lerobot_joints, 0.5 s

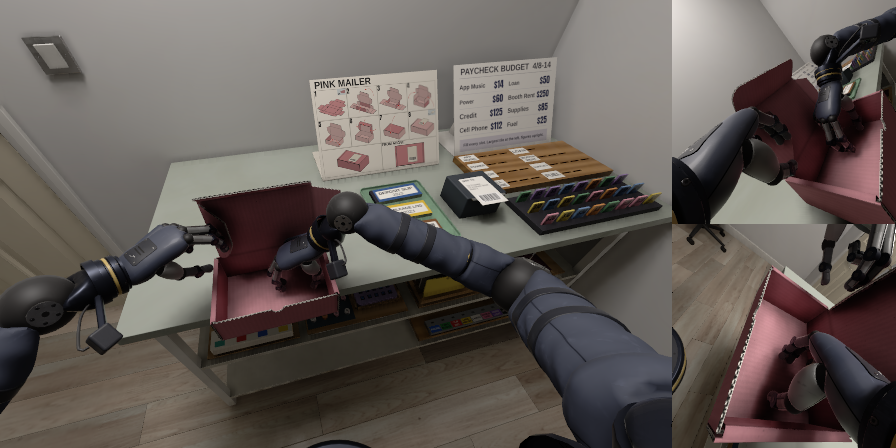R joints 52 28 -60 103 69 -70 -17, 472 -3 818, 1 -1 -100, 19 98 -1, 53, tips 15 13 124, 24 80 126, 6 81 126, -10 40 66, -21 39 60. L joints 12 50 -13 125 77 -40 -19, 487 144 929, 39 -47 -79, -50 61 -61, 31, tips 15 -24 124, 24 -71 126, 7 -70 126, -10 -40 66, -21 -39 59. Torso joints 615. Base. Head -12 45. Camera 126 -17 1330, 70 -14 -70, -20 -98 0
{"right_j1.pos": 52.2, "right_j2.pos": 27.9, "right_j3.pos": -60.1, "right_j4.pos": 103.4, "right_j5.pos": 69.3, "right_j6.pos": -70.4, "right_j7.pos": -17.1, "right_grip.pos": 55, "right_thumb_x.pos": 14.9, "right_thumb_y.pos": 13.0, "right_thumb_z.pos": 124.1, "right_index_x.pos": 23.9, "right_index_y.pos": 80.4, "right_index_z.pos": 125.9, "right_middle_x.pos": 6.1, "right_middle_y.pos": 81.2, "right_middle_z.pos": 125.6, "right_ring_x.pos": -10.0, "right_ring_y.pos": 40.5, "right_ring_z.pos": 66.2, "right_little_x.pos": -21.2, "right_little_y.pos": 39.4, "right_little_z.pos": 59.6, "left_j1.pos": 11.7, "left_j2.pos": 49.7, "left_j3.pos": -13.2, "left_j4.pos": 125.4, "left_j5.pos": 76.9, "left_j6.pos": -40.2, "left_j7.pos": -18.9, "left_grip.pos": 33, "left_thumb_x.pos": 15.2, "left_thumb_y.pos": -24.1, "left_thumb_z.pos": 124.1, "left_index_x.pos": 23.6, "left_index_y.pos": -70.6, "left_index_z.pos": 125.8, "left_middle_x.pos": 6.9, "left_middle_y.pos": -70.3, "left_middle_z.pos": 125.6, "left_ring_x.pos": -10.1, "left_ring_y.pos": -40.0, "left_ring_z.pos": 65.8, "left_little_x.pos": -21.2, "left_little_y.pos": -39.1, "left_little_z.pos": 59.3, "t1.pos": 615.4, "forward.pos": 0.0, "left.pos": 0.0, "turn_left.pos": 0.0, "pan.pos": -11.5, "tilt.pos": 44.6}

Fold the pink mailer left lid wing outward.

{"right_j1.pos": 57.3, "right_j2.pos": 29.9, "right_j3.pos": -58.0, "right_j4.pos": 110.9, "right_j5.pos": 74.7, "right_j6.pos": -79.6, "right_j7.pos": -12.4, "right_grip.pos": 56, "right_thumb_x.pos": 14.9, "right_thumb_y.pos": 12.9, "right_thumb_z.pos": 124.1, "right_index_x.pos": 23.6, "right_index_y.pos": 81.5, "right_index_z.pos": 125.5, "right_middle_x.pos": 7.2, "right_middle_y.pos": 80.9, "right_middle_z.pos": 126.2, "right_ring_x.pos": -10.1, "right_ring_y.pos": 40.4, "right_ring_z.pos": 65.3, "right_little_x.pos": -20.9, "right_little_y.pos": 39.4, "right_little_z.pos": 59.7, "left_j1.pos": 18.3, "left_j2.pos": 55.8, "left_j3.pos": -9.7, "left_j4.pos": 112.4, "left_j5.pos": 105.8, "left_j6.pos": -56.2, "left_j7.pos": -43.3, "left_grip.pos": 33, "left_thumb_x.pos": 15.1, "left_thumb_y.pos": -24.0, "left_thumb_z.pos": 124.1, "left_index_x.pos": 23.4, "left_index_y.pos": -70.2, "left_index_z.pos": 125.9, "left_middle_x.pos": 6.1, "left_middle_y.pos": -70.8, "left_middle_z.pos": 125.5, "left_ring_x.pos": -10.2, "left_ring_y.pos": -39.9, "left_ring_z.pos": 65.5, "left_little_x.pos": -20.9, "left_little_y.pos": -39.1, "left_little_z.pos": 59.3, "t1.pos": 615.0, "forward.pos": 0.0, "left.pos": 0.0, "turn_left.pos": 0.0, "pan.pos": -11.5, "tilt.pos": 44.6}
